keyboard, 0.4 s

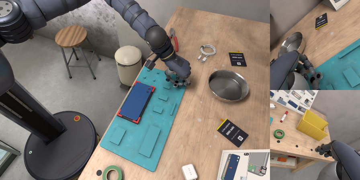R -368 336 111, 0 100 0, 66 0 -75, 96, tips 15 -12 123, 21 106 124, 4 106 125, -13 107 122, -28 104 102. L 137 586 414, 0 100 0, -91 0 42, 5, tips 18 -32 106, 18 -61 108, 7 -44 67, -10 -41 60, -21 -40 55. Base. Camera 616, -5 83 55, 100 6 0

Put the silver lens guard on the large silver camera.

L> a82 r2 s15 x3
